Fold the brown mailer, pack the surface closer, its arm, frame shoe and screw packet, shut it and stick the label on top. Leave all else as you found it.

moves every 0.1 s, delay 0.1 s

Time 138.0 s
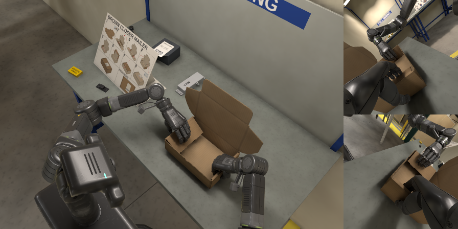C553 R548772372500600500421500561003t515534624i521553625m503551624r487549621l472550609e555741287 L504765415516597482437524574061t515491625i521415625m504415626r487415621l472413609e411737426

L501509501506501505500
L501510502506501505500i499502501
L500511502507502505500m500501499
L500512502507502506500i500503500
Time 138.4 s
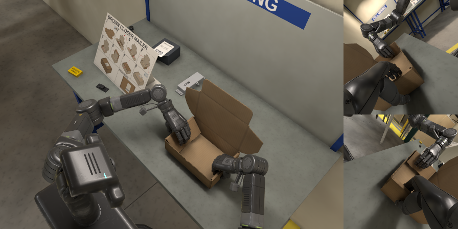C553 R548772372500600500421500561003t515534624i520553625m504552625r487549621l472550609e555741287 L504769416509599489437514577060t515491625i520415626m504416626r487415621l472413609e414737427

L500512501508502507500
L499511501507502506500i501503499
L500507501505502504500
Lm500499501
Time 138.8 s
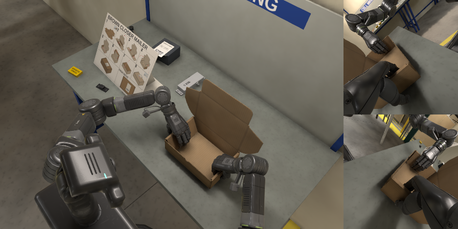C553 R548772372500600500421500561003t515534624i520553625m504552625r487549621l472550609e555741287 L503773417501600499439501579059t515491625i521416625m504417625r487415621l472413609e417736427

hold
hold
Lt502486500i500499500m500512500r500513500l499509501
Lt502477501m499509502r497509503l498517502
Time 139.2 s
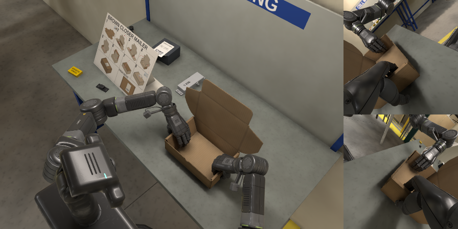C553 R548772372500600500421500561003t515534624i520553625m504552625r487549621l472550609e555741287 L503774417500600500440500580057t515489625i521416625m504417626r487417622l472415609e417736427

Lt502475500i500513500m499510501r498512501l499517502
Lt502477498i502508502m499510501r500513499l500516500
Li502508502m499512500r501515497l502515498
Lt502483496i502508501m499513499r502514497l503513498
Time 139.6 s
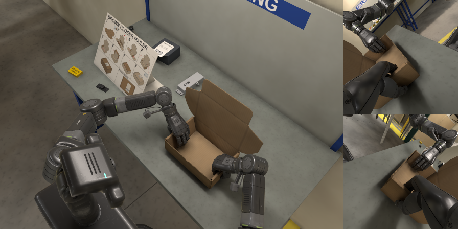C553 R548772372500600500421500561003t515534624i520553625m504552625r487549621l472550609e555741287 L503774417500600500440500580027t517467626i523423627m503426628r486431623l471436610e417736427

Lt502475492i501509501m500513497r502515496l504513496
Lt502470490i501510500r502515495l505514496
Lt501467488i500510500r502516494l505513495
Lt500467487r502516493l506513495
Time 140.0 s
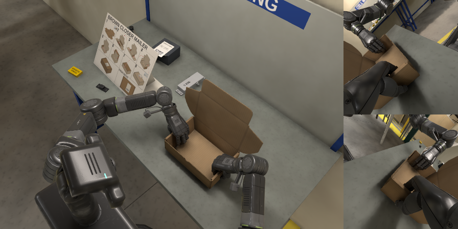C553 R548772372500600500421500561003t515534624i520553625m504551625r487549621l472550609e555741287 L503774417499600500440499580015t518464626i524433628m502436626r487440621l472445609e417736427

Lt499467486i499506499m500503499r502515493l506512494
hold
Lt494494496l501499499
Rt498521493i500486494m500497499r501497499 L503498497498499500500t497499499i498511498m502506500r500494503l498495502
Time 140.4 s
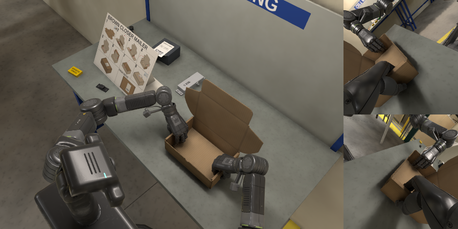C553 R548772372500600500421500561003t515534624i520552624m504551625r487549621l472550609e555741287 L503774418499600500441499580007t517461625i523438627m502439625r487446618l474448607e417736427

Rt500499500i500499500m500499500r500499500 L503498498496499503500i498510499
Ri499501500m500501500r500501500l500501500 L503498500495499506500t498498500i498508499m501506500l498495502
Rt499499500i499502500m500502500r500502500l500502500 L503498500494499507500i499503498m500506499
R500498498t500500499i499502500m500503500r500503500l500503500 L502498500494500507500t499492498i499507498m500501500l501500500
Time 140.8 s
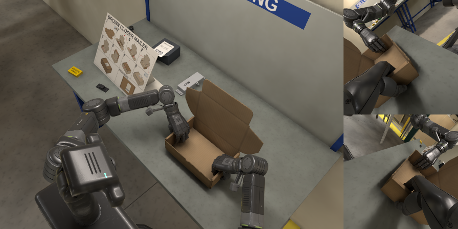C553 R548773372500600500421500561007t515531624i520554625m504552625r487550621l472551609e555741287 L503774417492599494440500580006t516465626i521443627m504445626r487440621l472443609e421735426

R499486498t500499500i500503500m500503500r500504500l500504500 L500498500494500507500t500487496i499508497m500501499
R499471499t500493500i499510500m500512500r500511500l500509500e506486502 L500498500495500508500t501482494i499510497r500501500
R499458499t500488500i500516499m500517500r500516500l500519500e508479504 L500498500495500508500m500503498
R500450499t500485500i500519500r500518500l500521501 L501498499495501506500t501485494i500511496l499500500
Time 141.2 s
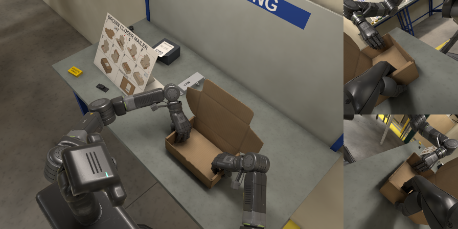C553 R548763372500600500421500561023t515525624i520564625m504563625r487560621l472561609e557736287 L503773418481597486440500580004t516463625i521443627m504444625r487441621l473444609e427734426

R499448499t500488500i501515500m500516500r500518500l500516501 L500498499t501485495r500501500
R495457501501504501500t500494500l501512500
R490475503502512501500r500508500
R486488505504518502500
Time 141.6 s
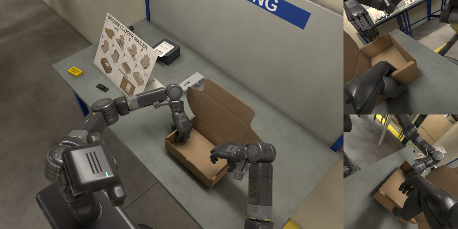C553 R546746373499600501425499566049t515514624i521578625m504579625r487578621l473580610e559730289 L503773418478596483440501580004t516463625i522443627m504445625r487441621l472444609e429734425

R485492505504519502500
R484492505504519502500
R484492506504520502500
R484493506504520502500
